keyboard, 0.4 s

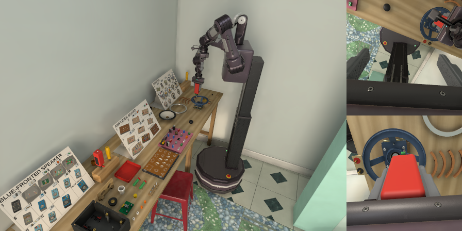R 257 947 1839, 0 100 0, -90 0 44, 42. L 255 654 1684, 0 100 0, 15 0 99, 110. Base. Camera 1964, 2 57 82, 100 -3 0

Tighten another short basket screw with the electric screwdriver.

R> f6 x12
